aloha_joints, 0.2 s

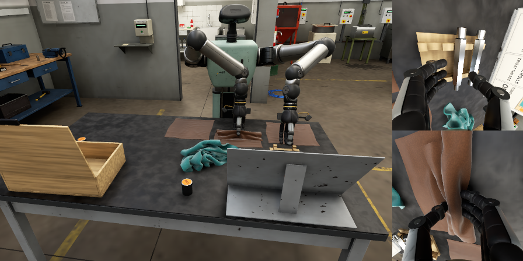R joints 118 -3 -122 111 -57 1 28, 463 31 25, 26 -2 -97, -96 12 -26, 23, tips 0 -26 145, 23 14 148, 0 14 147, -23 15 147. L joints 113 41 -121 99 -54 -6 -39, 665 235 79, 44 -5 -89, 89 -9 45, 42, tips 0 31 145, 23 -29 147, 0 -29 147, -23 -29 146. Torso joints 690. Base. Camera 1679 -106 666, -88 -7 -46, -6 100 -3
[1.970, 0.715, -2.119, 1.723, -0.949, -0.104, -0.681, 0.33, 0.000, 0.031, 0.145, 0.023, -0.029, 0.147, 0.000, -0.029, 0.147, -0.023, -0.029, 0.146, 2.055, -0.046, -2.124, 1.941, -0.990, 0.022, 0.481, 0.18, 0.000, -0.026, 0.145, 0.023, 0.014, 0.148, 0.000, 0.014, 0.147, -0.023, 0.015, 0.147, 0.690, 0.000, 0.000, 0.000]

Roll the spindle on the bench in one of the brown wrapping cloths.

[1.969, 0.713, -2.119, 1.721, -0.949, -0.103, -0.681, 0.33, 0.000, 0.031, 0.145, 0.023, -0.029, 0.147, 0.000, -0.029, 0.147, -0.023, -0.029, 0.146, 2.029, 0.011, -2.115, 1.847, -0.965, 0.201, 0.357, 0.00, 0.000, 0.004, 0.133, 0.023, -0.003, 0.141, 0.000, 0.000, 0.141, -0.023, -0.002, 0.141, 0.690, 0.000, 0.000, 0.000]
